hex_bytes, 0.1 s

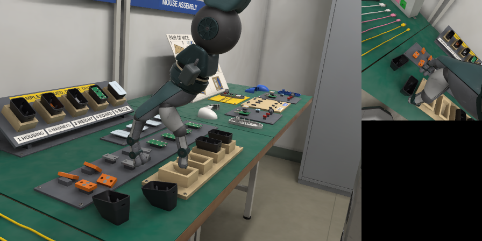R -18 228 542, 16 98 -12, -86 20 46, 71, tips 15 3 124, 24 90 125, 6 90 125. Base. Camera 310, 2 28 96, 100 -8 0

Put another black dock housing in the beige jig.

80481E87D800800800418800800800800800800800800800800800800
